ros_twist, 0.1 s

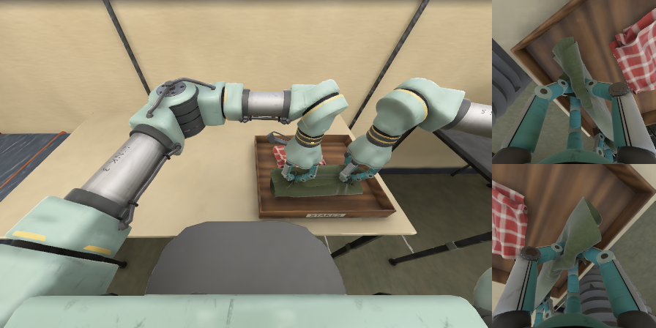R 395 -319 117, 0 0 -100, -100 0 0, 9, tips 0 -18 145, 4 3 145, -13 6 145. L 396 -149 117, 0 0 -100, 100 0 0, 6, tips 0 17 144, 4 -1 144, -12 -4 144. Base. Head 0 50. Camera 103 -4 528, 64 0 -77, 0 -100 0

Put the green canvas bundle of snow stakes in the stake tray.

right_twist: {linear: {x: -0.009, y: 0.002, z: -0.057}, angular: {x: -0.01, y: -0.10, z: -0.01}}
right_gripper: {position: 0.000}
right_thumb: {thumb_x: 0.000, thumb_y: 0.000, thumb_z: 0.000}
right_index: {index_x: 0.000, index_y: 0.000, index_z: 0.000}
right_middle: {middle_x: 0.000, middle_y: 0.000, middle_z: 0.000}
left_twist: {linear: {x: -0.003, y: 0.006, z: -0.059}, angular: {x: 0.00, y: -0.09, z: 0.00}}
left_gripper: {position: 0.000}
left_thumb: {thumb_x: 0.000, thumb_y: 0.000, thumb_z: 0.000}
left_index: {index_x: 0.000, index_y: 0.000, index_z: 0.000}
left_middle: {middle_x: 0.000, middle_y: 0.000, middle_z: 0.000}
cmd_vel: {linear: {x: 0.000, y: 0.000}, angular: {z: 0.00}}
head: {pan: 0.00, tilt: 0.00}
